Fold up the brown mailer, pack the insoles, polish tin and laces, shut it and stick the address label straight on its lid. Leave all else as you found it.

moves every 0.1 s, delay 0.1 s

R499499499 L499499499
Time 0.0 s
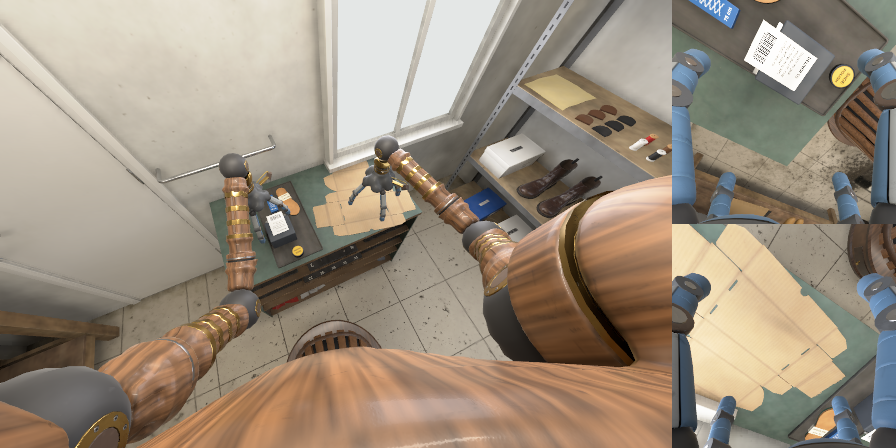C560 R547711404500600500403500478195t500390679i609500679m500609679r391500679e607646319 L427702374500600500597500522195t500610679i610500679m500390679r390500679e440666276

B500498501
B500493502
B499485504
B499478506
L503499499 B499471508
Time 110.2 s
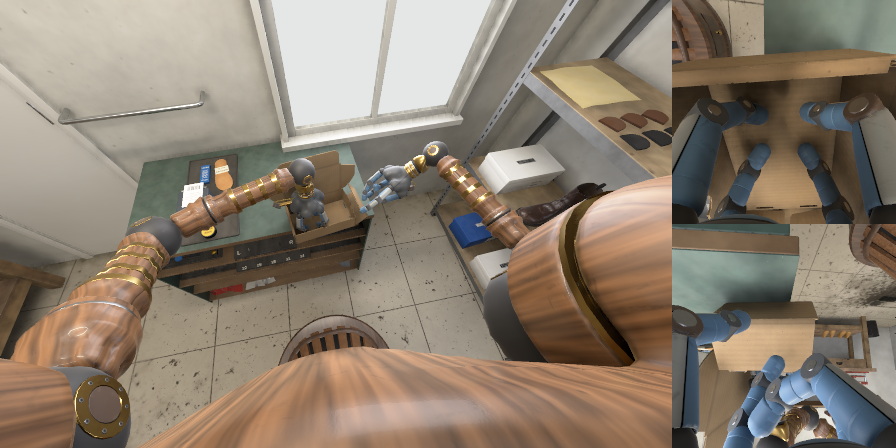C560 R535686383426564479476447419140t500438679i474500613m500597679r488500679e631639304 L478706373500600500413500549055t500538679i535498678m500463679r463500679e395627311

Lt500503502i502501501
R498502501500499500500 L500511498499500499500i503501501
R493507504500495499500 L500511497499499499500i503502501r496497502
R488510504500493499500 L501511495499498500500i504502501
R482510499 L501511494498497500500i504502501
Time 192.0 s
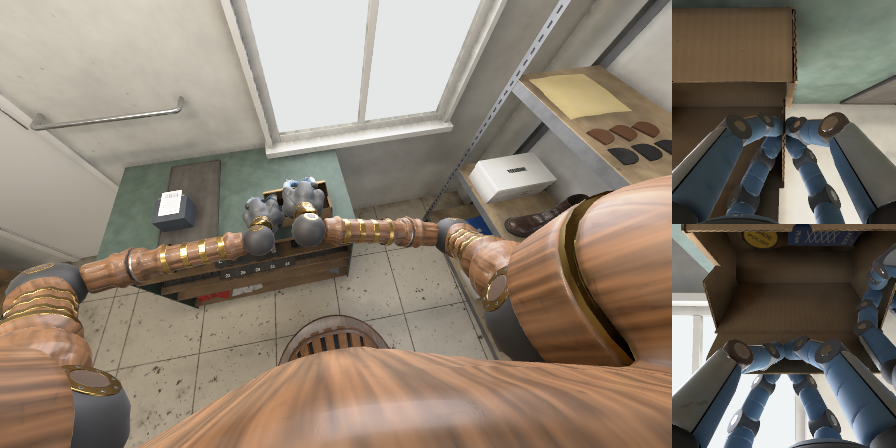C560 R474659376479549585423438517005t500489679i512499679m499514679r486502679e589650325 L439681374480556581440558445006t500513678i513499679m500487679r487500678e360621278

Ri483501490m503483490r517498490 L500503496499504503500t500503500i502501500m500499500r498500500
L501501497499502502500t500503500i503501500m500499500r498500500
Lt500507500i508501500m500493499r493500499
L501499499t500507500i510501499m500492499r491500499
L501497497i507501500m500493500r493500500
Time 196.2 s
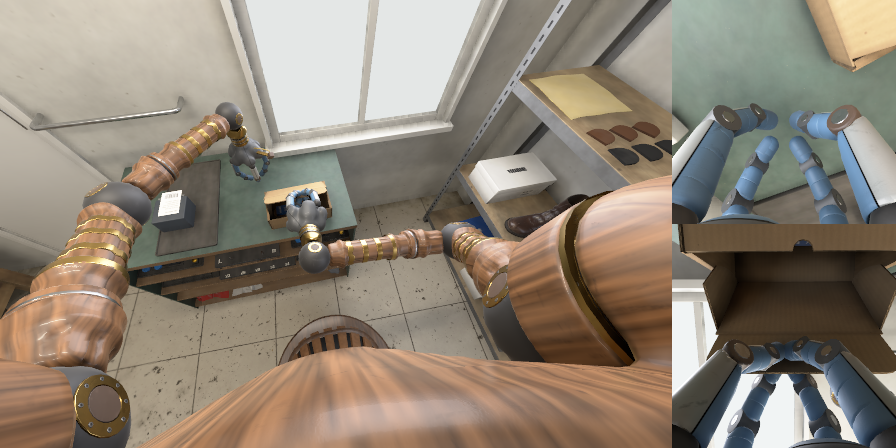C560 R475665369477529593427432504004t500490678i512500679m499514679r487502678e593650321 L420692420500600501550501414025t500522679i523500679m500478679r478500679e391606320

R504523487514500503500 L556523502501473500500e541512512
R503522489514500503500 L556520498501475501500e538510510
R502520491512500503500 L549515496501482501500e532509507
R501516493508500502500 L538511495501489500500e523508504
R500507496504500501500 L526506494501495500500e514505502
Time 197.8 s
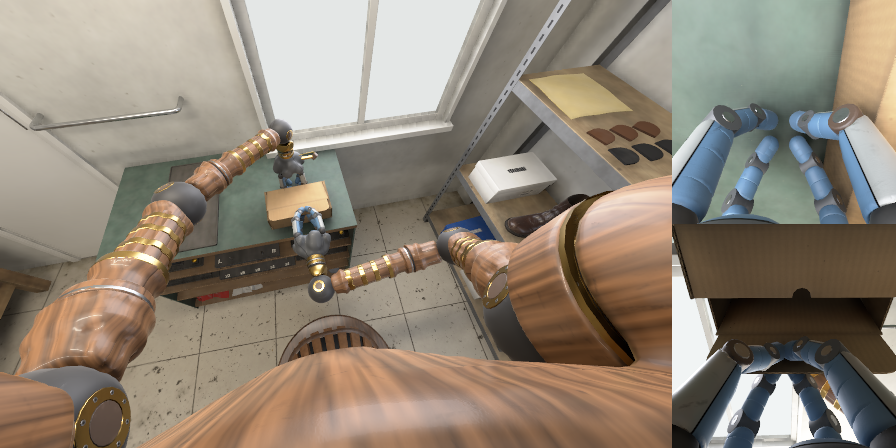C560 R477678363476500597432429483004t500490678i511500678m499514678r487502678e592653318 L456706419500600500586500449025t500522678i523500679m500478679r478500679e413614326

Lt500501501
hold
R500499500501500500500
R499495502505500501500
R498490505510500502500
R498484509513500503500
R497480513514500503500
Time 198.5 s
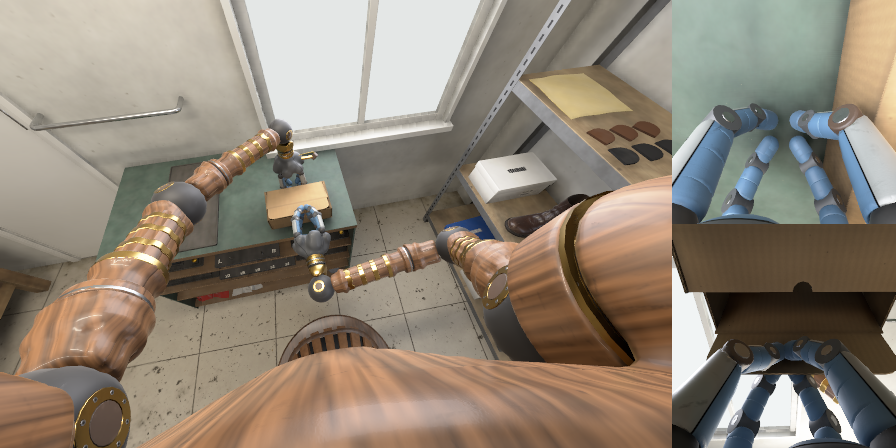C560 R476676364476493597433429478004t500490678i512500678m499514679r486502679e591653319 L456706419500600500586500449025t500523679i523500679m500478679r478500679e413614326

R496479517512501503500
R495481520508501502500t500511494i483502489m507482490r517493490
R495491521
R495503521500500500500i483503490 L500498498
R496512518i483500490
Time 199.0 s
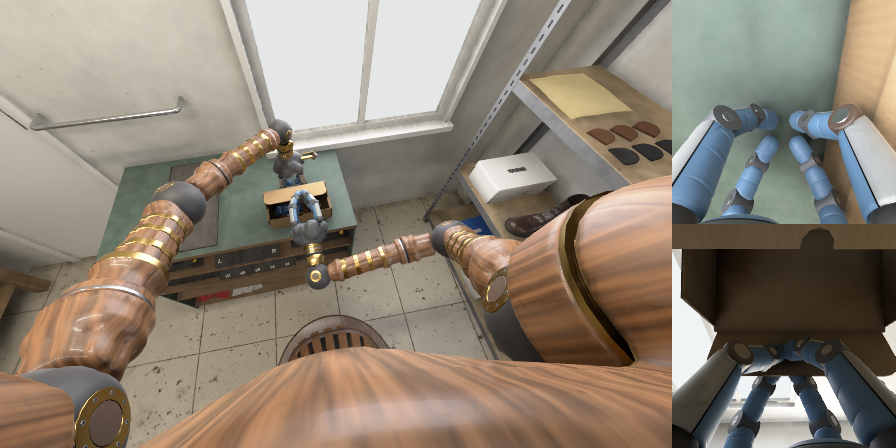C560 R474667374477477595435431468004t500491678i511501678m499515679r486503678e588651323 L456706419500600500586500449025t500522679i523500679m500478679r478500679e413614326

R497517513
R499514507t500511493m505484491r514494492 Lr499500500
Rm502482490r517497490
R502502497499500499500
R503498489498500499500 Lt500502501
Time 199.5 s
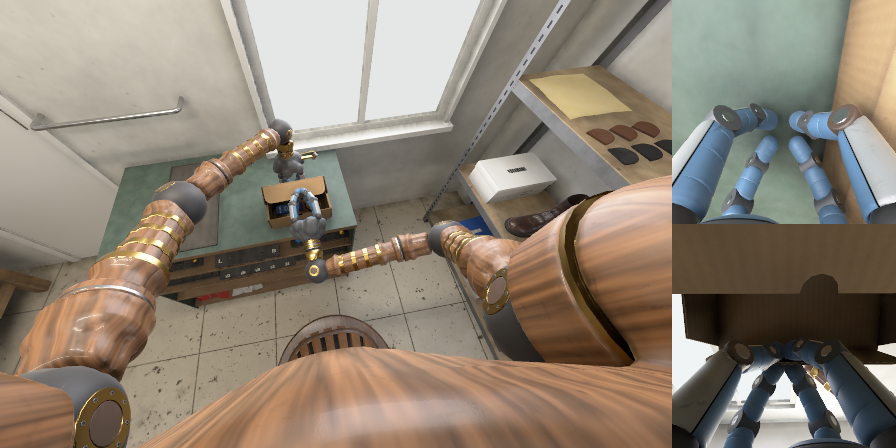C560 R473671378477476594436431466005t500490679i511500678m498515679r486503678e586652323 L456706419500600500586500449025t500522679i523500679m500478679r478500678e413614326

R504495483496500499500e506498500
R505495481494500498500 Lr499500501
R504496486495500498500
hold
Lt500499499
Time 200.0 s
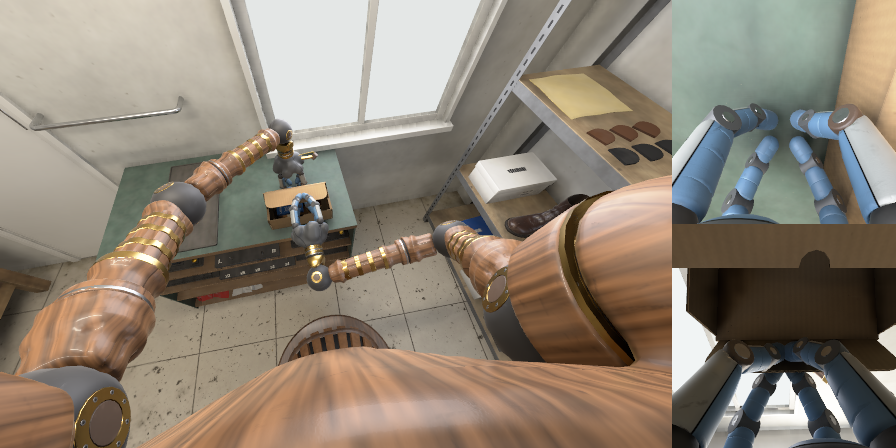C560 R475669371476482595434431470003t500491678i511501678m498513679r487503678e589651322 L456706418500600500586500449026t500524679i523500679m500478679r476500679e412614326

Lr501500499
Rm501483490r516498491
hold
Rt500506496i490499494m501490494r510499494
Rt500501499i498500499m500498499r502500499
Rt500499500i501500500m500501500r499500500
Rt500499500i501500500m500501500r499500500
Rt500498500i502500500m501502500r498499500
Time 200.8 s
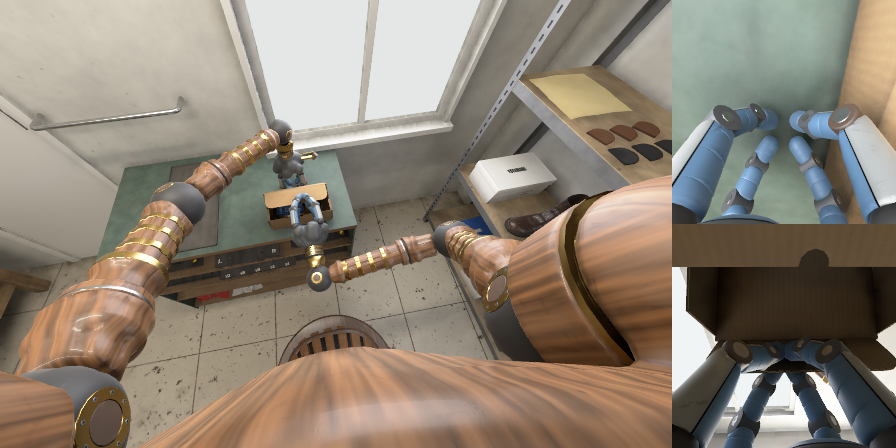C560 R475669371476483596434431471006t500489678i512501679m497515679r485503679e589651322 L456706418500600500586500448025t500523678i523500679m500478679r478500678e412614326

Rt500498499i502500499m501502499r498499499
Rt500492500i507500499m501507499r492498499
Rt500486500i513499500m502514499r485497499
Rt500482501i518499501m503522499r477497500
Rt500481501i520499501m502521500r476498500
Rt500485501i516500501m501514501r485499501
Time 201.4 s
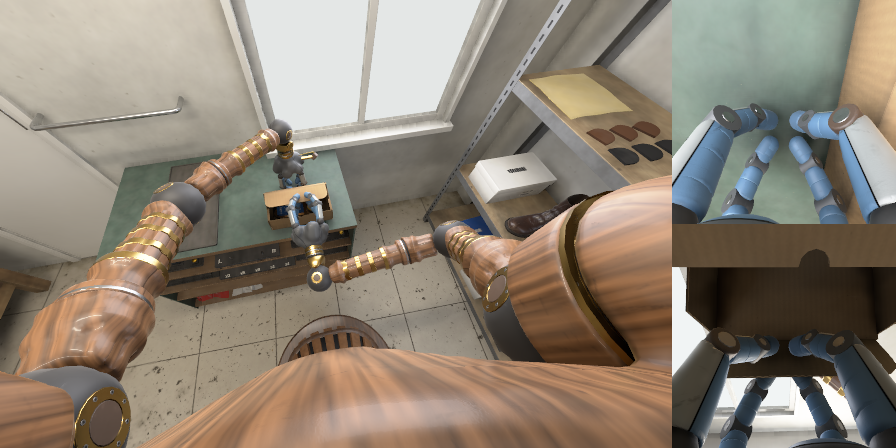C560 R475670371476483595434431471033t500475678i524500678m499528678r472501677e589651322 L456706418500600500586500448025t500523678i523500679m500478679r478500678e412614325

Rm500505501r495500501
Rr502500501
hold
hold
hold
hold
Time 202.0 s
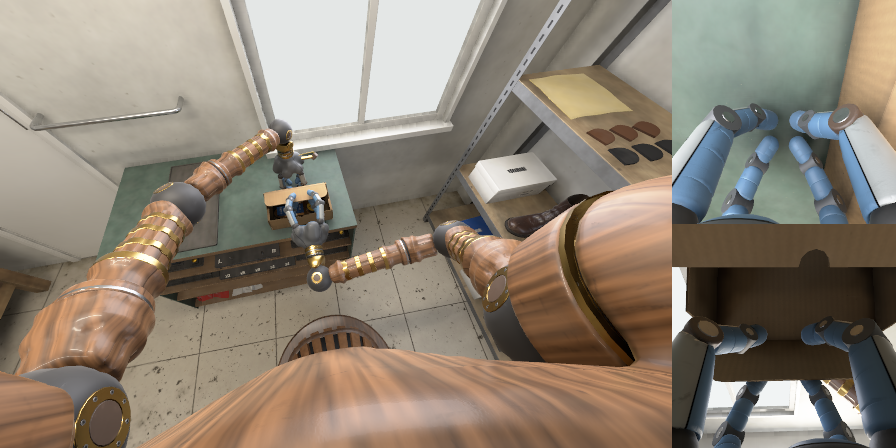C560 R475670371476483595434431471060t500461679i540500679m500540678r460500679e589651322 L456706418500600500586500448025t500523678i523500679m500478679r478500678e412614325

hold
R500499496499501500500
R502499488498501500500
R504497481497500500500
R505494478494500499500
R504490480489501497500
R504481484482501496500
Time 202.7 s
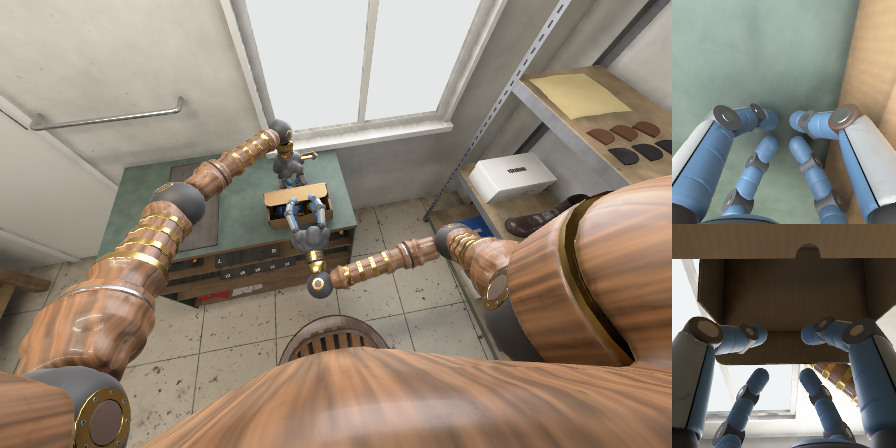C560 R476669364476489596433430475060t500460679i540500679m500540678r460500679e591652320 L456706418500600500586500448025t500523678i523500679m500478679r478500678e412614325

R502474490476501495500
R500472497474500494500
R498474502474500494500
R498477506476500494500e483510493
R497481507477500495500e475511495
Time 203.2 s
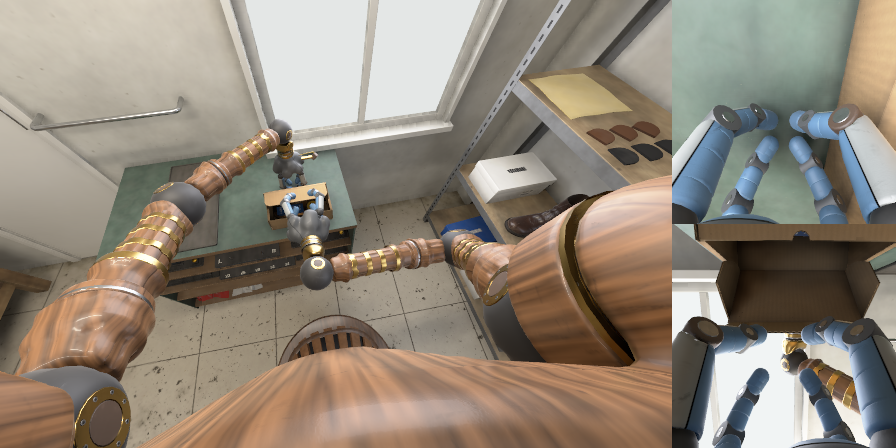C560 R477658361479533592426433507060t500460679i540500679m500540678r461500679e592654316 L456706419500600500586500448025t500523678i523500679m500478679r478500678e412614326

R497487509477500495500e471505505
R496493512477500495500e473490525
R494495517477500495500e476477540
R492495522477500495500e473477536
R491495523478500495500e471481528
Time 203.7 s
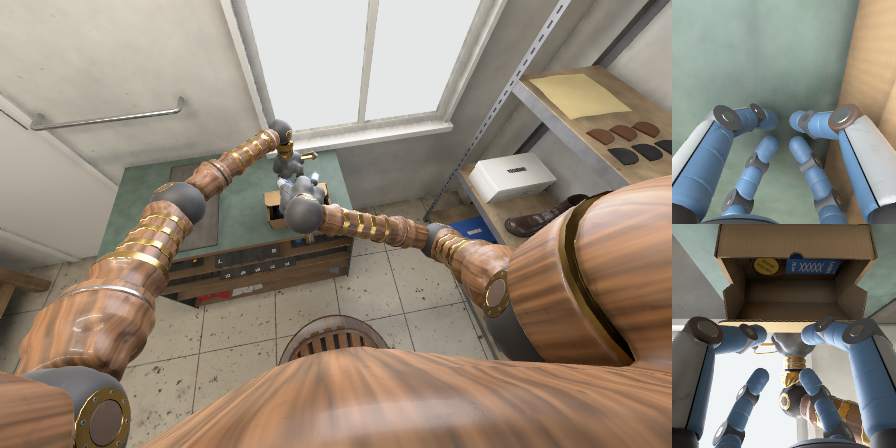C560 R476653366484571568420451533060t500460679i540500679m500540678r461500679e578652325 L456706419500600500586500448025t500523678i523500679m500478679r478500678e413614326

R490496523480500495500e477477529
R492497518485500497500e488474529
R497497509493500499500
hold
hold
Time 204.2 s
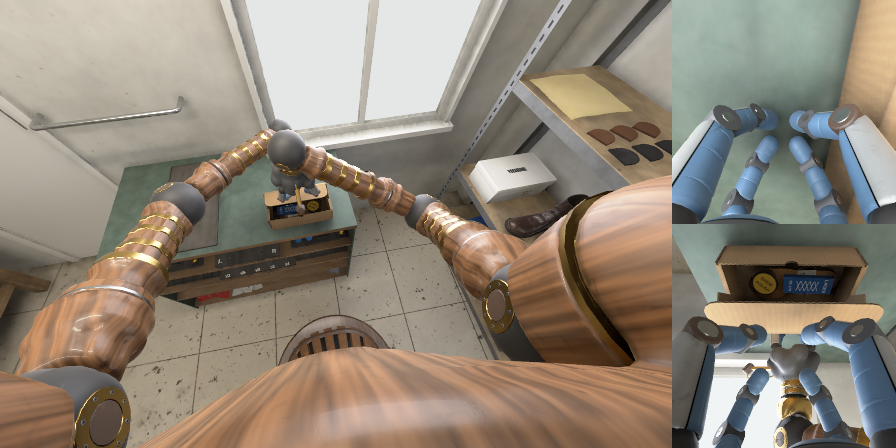C560 R472652375491590543416470546060t500460679i540500679m500540678r461500679e568641338 L456706418500600500586500448025t500523678i523500679m500478679r478500678e412614325

hold
hold
R499500500
hold
R500500499
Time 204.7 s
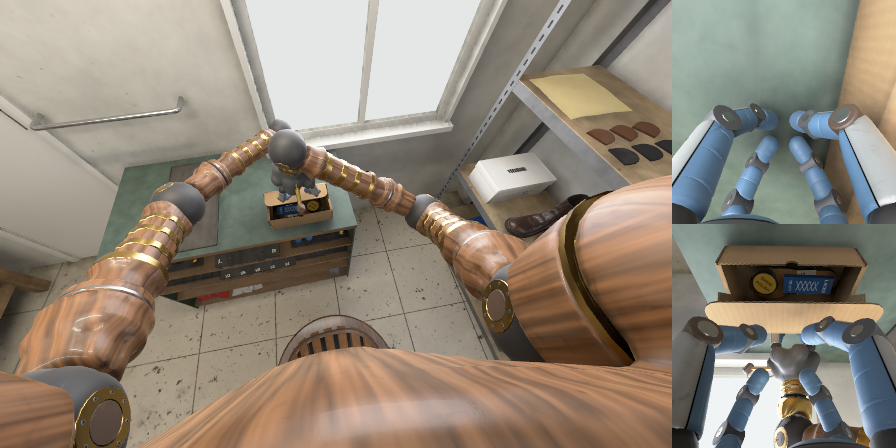C560 R472652376490590543417469546060t500460679i540500679m500540678r461500679e568641338 L456706418500600500586500448025t500523678i523500679m500478679r478500678e412614325

hold
hold
hold
R500507499e506495504
R500514499e511493505
R501518499501501501500e511499499
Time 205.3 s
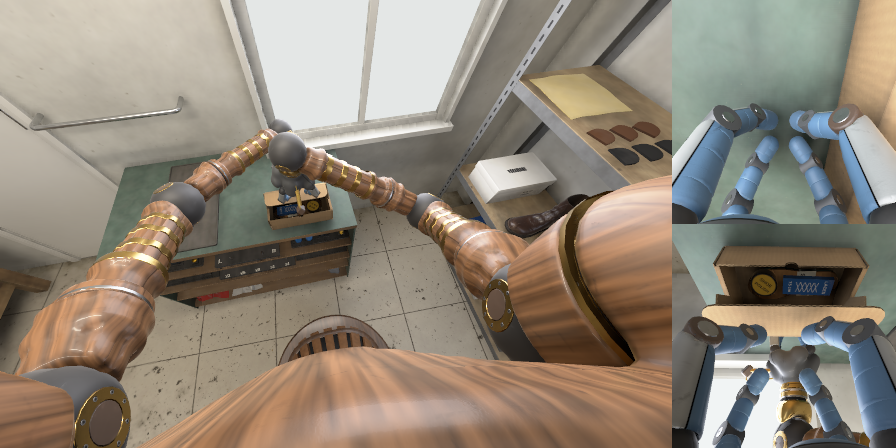C560 R472655376490590543417469546060t500460679i540500679m500540678r461500679e569641339 L456706418500600500586500448025t500523678i523500679m500478679r478500678e412614325

R501519497503501501500
R501519492505501501500
R502518488507500502500
R503517487509500502500
R503516487509500502500t500499500
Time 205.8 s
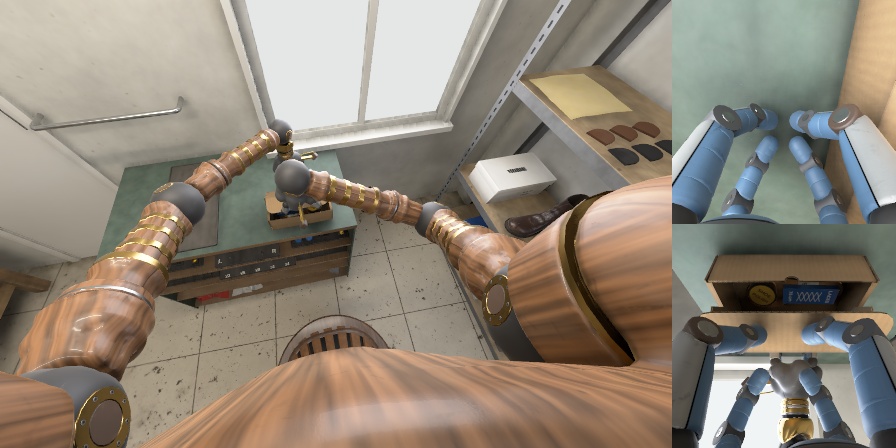C560 R472665373489585551418463543059t500461679i540500679m500540678r461500679e575644334 L456706418500600500586500448025t500523678i523500679m500478679r478500678e412614325

R502516489509500502500
R501517493510500502500
R500519498511500503500e514510483
R500518503511500503500e513509485
R498514509e506504494
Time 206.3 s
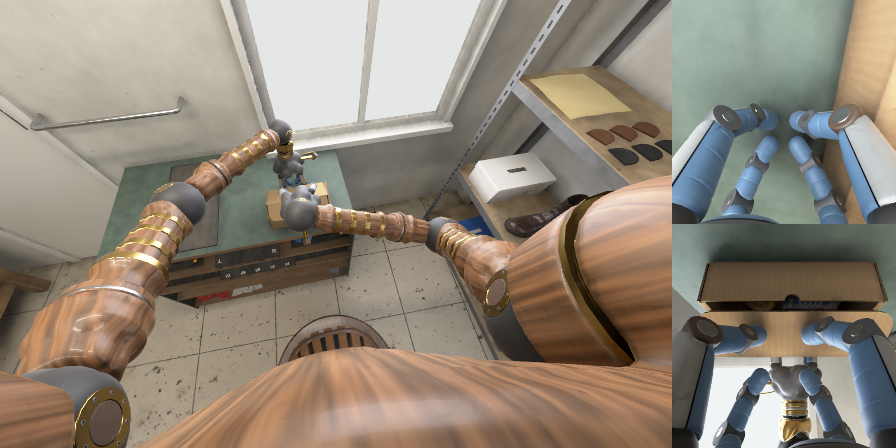C560 R473674370485573566420452535060t500461679i539500679m500540678r461500679e582651325 L456706418500600500586500448025t500523678i523500679m500478679r478500678e412614325

R497510515499500499500
R497508516495500499500 Lr499501501
R497507513495500499500 Lr499502501
R499504507i501501501 Lt500500501
R500501503
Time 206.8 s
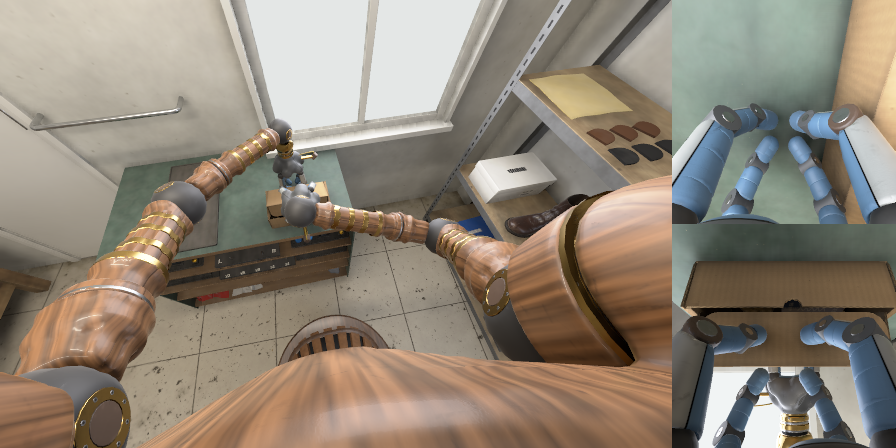C560 R471679376485575564419453536060t500460679i539499678m500540678r461500679e582651324 L456706419500600500586500448025t500523678i523500679m500478679r478499679e413614326

R501499502500501500500 Lr499502500
Ri501502501
R500499501
R500500501i500503501 Lr498503500
R500505502503500500500
R500510502506500501500 Lr497503501
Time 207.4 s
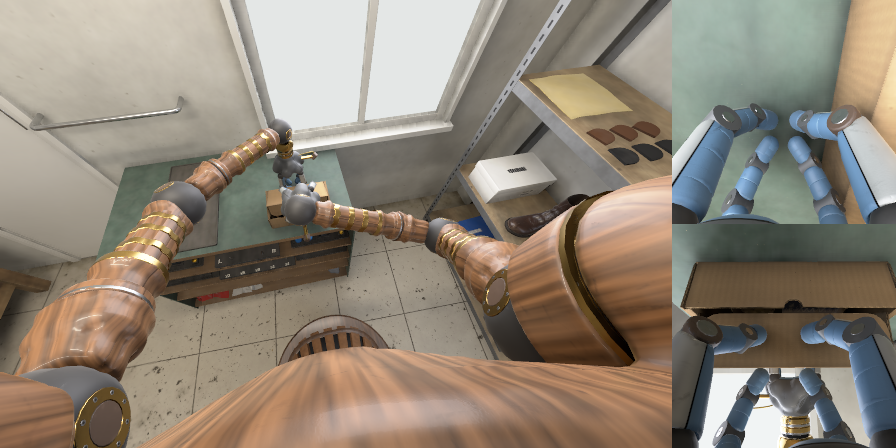C560 R471680376485575564419453536060t500460679i540499679m500540678r461500679e583651324 L456706419500600500585499448025t500523679i523500679m500478679r479499678e413614326

R501512499508501502500i499503501
R501512495508501502500 Lr496503501
R501506495499501499500i499503500
R501499497487500497500 Lr497502501
R500497499482500496500
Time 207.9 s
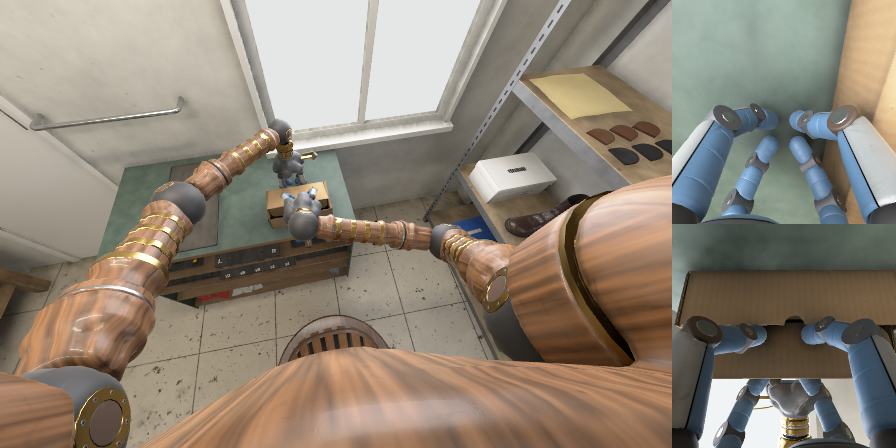C560 R472684375484570569420450533061t500460679i541500680m499541679r459501679e585653321 L456706419500600500585499448025t500523679i523500679m500478679r477500679e412614326

R500498498481501496500i497503499m501498500
R500498498480501496500r502497500e481492515
R500499498480500495500m502497500
R500500498480500495500i499499499r502497500 Lr500501500
R500500497480500496500i500498500m502497500r502497500 Lr501500500
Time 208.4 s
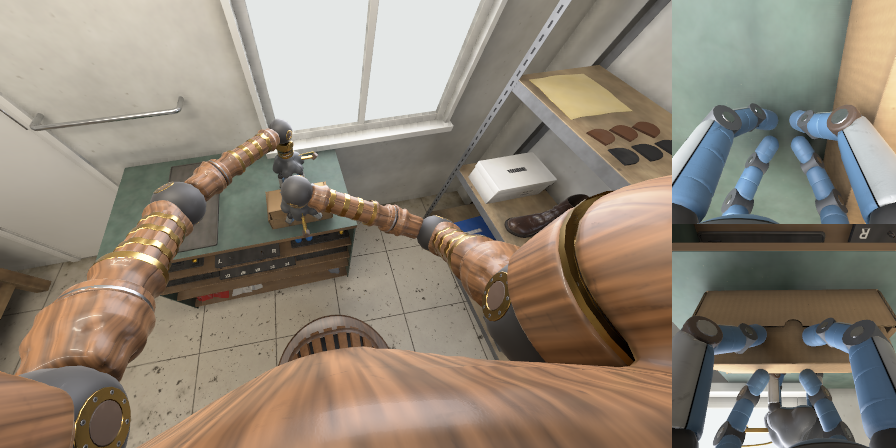C560 R472684374491591541417470547061t500460679i539502679m499541679r459501679e576650327 L456706418500600500586500448025t500523679i523500679m500478679r475501679e413614325

R500501497480500496500 Lr501499499
R500503498481500496500e487483521 Lt500500499r502498499
R500504499481500496500r502498499e492473529
R500504500481500496500e494469530
R500505500484500497500r501500500e495472525
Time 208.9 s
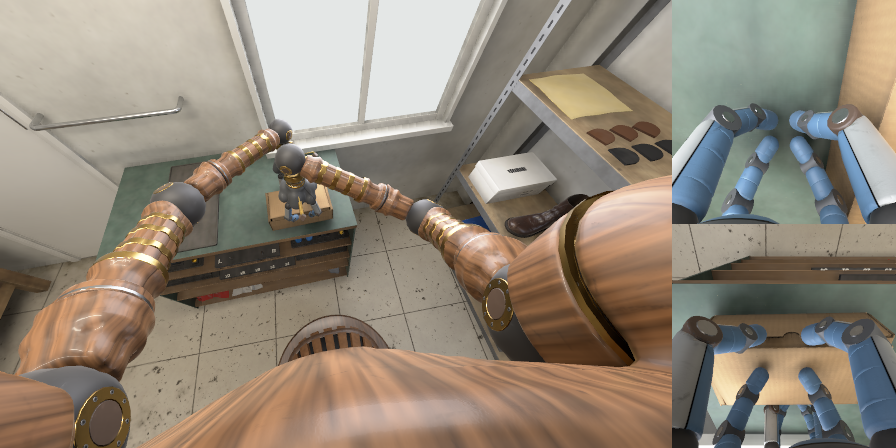C560 R472686372499600506416496553059t500460679i539500679m500539679r461499679e569642337 L456706418500600500586500448025t500523679i523500679m500478679r477500679e412614325

R500506500488500498500r499502500e496478519
R500505500493500499500e497485513
R501504499496500499500m501500500e498490508
Re499495504
Rm500501500
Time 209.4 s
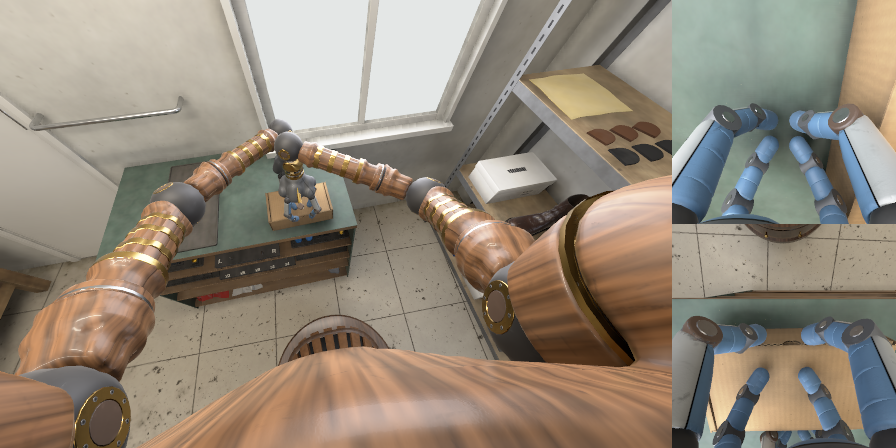C560 R473689372503599487416510553058t500460679i539500679m501538679r461500679e568632346 L456706418500600500586500448025t500523678i523500679m500478679r477500679e412614325

hold
Rm499502500
R500499498 L500498500t500503500i503500500m500496500r497500500
R501493496505499501500r499500501e507493505 L501492503t500504500i504500500r496500500
R503486494509497502500e515485509 L501482506
R508478493509493503500e519484508 L501462505i502500500
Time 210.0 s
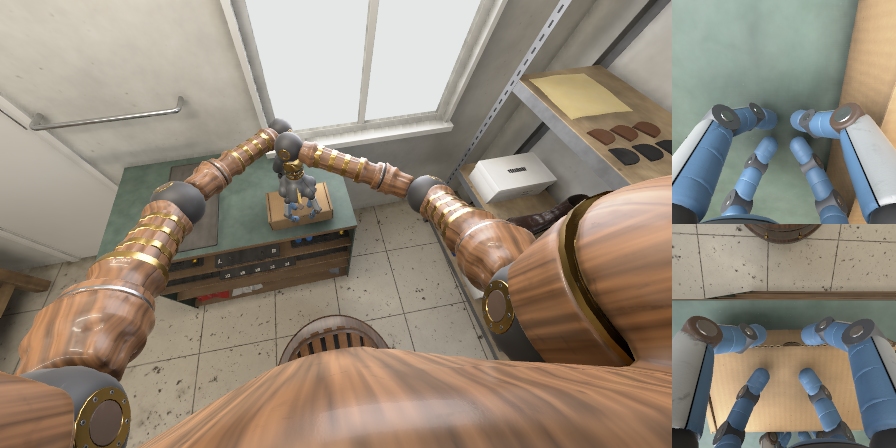C560 R473688371503599489415508553060t500460679i539500679m500540679r461500679e570630347 L456705419500600500586500448030t500525678i525500679m500475679r475500678e413613325

R513473493507488503500e522477512 L500446501
R524470494504484501500e529469515 L496448496500503500500
R534469497501481500500e534471510 L493459492500505500500
R544468499499479500500e541477502 L483468481499509500500
R555467499499477499500e549478496 L469475465499515500500
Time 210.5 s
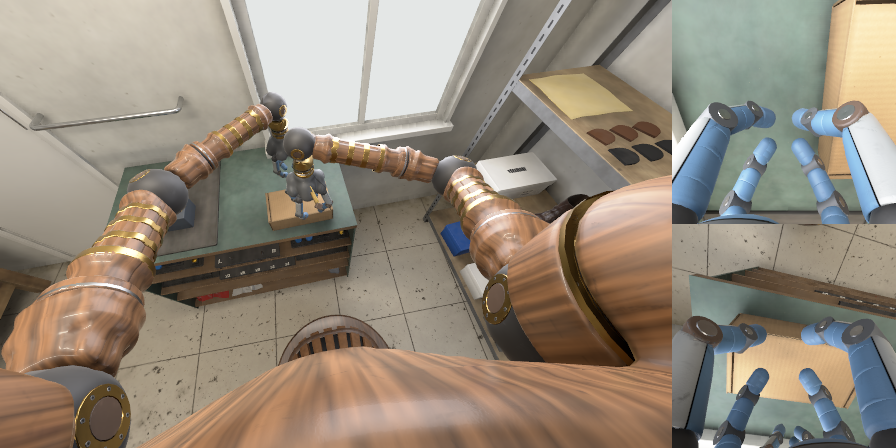C560 R483674369500600501405499531060t500460679i539500679m500540679r460500679e585618353 L455682419500600501584500445033t500526678i527500679m500474679r473500679e405605327

R560472498499476499500e554480490 L459480457499519500500
R559481496499476499500e553482485 L456482458499520500500
R556489494499477499500e553472485 L453486465499521500500
R554494493499478499500e552466484 L449491473499522500500
R554497491499479499500e549474477 L445496478498523500500e466492473
